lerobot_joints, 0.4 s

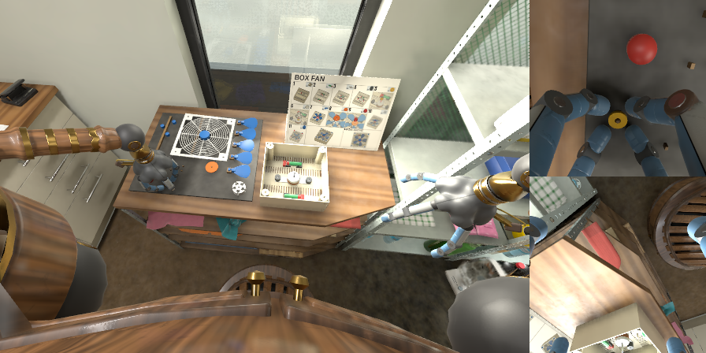R joints -70 -55 90 144 73 -109 -75, 366 -419 213, 9 15 -99, -25 96 12, 195, tips 0 -110 179, 109 0 179, 0 109 179, -109 0 179. L joints 77 89 -127 117 70 -58 -82, 482 445 27, 0 0 -100, 62 78 0, 31, tips 0 26 179, 26 0 179, 0 -25 179, -26 0 179. Torso joints 413. Base. Head 6 60. Camera 99 6 820, 49 5 -87, 10 -100 0
{"right_j1.pos": -69.5, "right_j2.pos": -55.2, "right_j3.pos": 90.2, "right_j4.pos": 143.7, "right_j5.pos": 73.1, "right_j6.pos": -109.0, "right_j7.pos": -74.7, "right_grip.pos": 100, "right_thumb_x.pos": 0.0, "right_thumb_y.pos": -109.6, "right_thumb_z.pos": 178.9, "right_index_x.pos": 109.4, "right_index_y.pos": 0.0, "right_index_z.pos": 179.0, "right_middle_x.pos": 0.0, "right_middle_y.pos": 109.5, "right_middle_z.pos": 179.0, "right_ring_x.pos": -109.4, "right_ring_y.pos": 0.0, "right_ring_z.pos": 179.0, "left_j1.pos": 76.6, "left_j2.pos": 89.3, "left_j3.pos": -126.9, "left_j4.pos": 117.3, "left_j5.pos": 70.2, "left_j6.pos": -58.0, "left_j7.pos": -81.8, "left_grip.pos": 16, "left_thumb_x.pos": 0.0, "left_thumb_y.pos": 25.5, "left_thumb_z.pos": 178.7, "left_index_x.pos": 26.4, "left_index_y.pos": 0.4, "left_index_z.pos": 178.6, "left_middle_x.pos": -0.3, "left_middle_y.pos": -25.3, "left_middle_z.pos": 178.7, "left_ring_x.pos": -25.8, "left_ring_y.pos": 0.1, "left_ring_z.pos": 178.8, "t1.pos": 412.8, "forward.pos": 0.0, "left.pos": 0.0, "turn_left.pos": 0.0, "pan.pos": 5.6, "tilt.pos": 60.2}

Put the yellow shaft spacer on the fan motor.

{"right_j1.pos": -69.6, "right_j2.pos": -55.2, "right_j3.pos": 90.2, "right_j4.pos": 143.7, "right_j5.pos": 73.2, "right_j6.pos": -109.0, "right_j7.pos": -74.6, "right_grip.pos": 100, "right_thumb_x.pos": 0.0, "right_thumb_y.pos": -109.6, "right_thumb_z.pos": 178.9, "right_index_x.pos": 109.4, "right_index_y.pos": 0.0, "right_index_z.pos": 179.0, "right_middle_x.pos": 0.1, "right_middle_y.pos": 109.4, "right_middle_z.pos": 179.0, "right_ring_x.pos": -109.4, "right_ring_y.pos": 0.0, "right_ring_z.pos": 179.0, "left_j1.pos": 76.6, "left_j2.pos": 89.2, "left_j3.pos": -126.9, "left_j4.pos": 117.2, "left_j5.pos": 70.3, "left_j6.pos": -58.0, "left_j7.pos": -81.8, "left_grip.pos": 9, "left_thumb_x.pos": 0.0, "left_thumb_y.pos": 17.6, "left_thumb_z.pos": 178.8, "left_index_x.pos": 18.9, "left_index_y.pos": 0.4, "left_index_z.pos": 178.8, "left_middle_x.pos": -0.3, "left_middle_y.pos": -18.6, "left_middle_z.pos": 178.8, "left_ring_x.pos": -18.0, "left_ring_y.pos": 0.1, "left_ring_z.pos": 179.0, "t1.pos": 412.7, "forward.pos": 0.0, "left.pos": -0.2, "turn_left.pos": 0.0, "pan.pos": 5.5, "tilt.pos": 60.2}
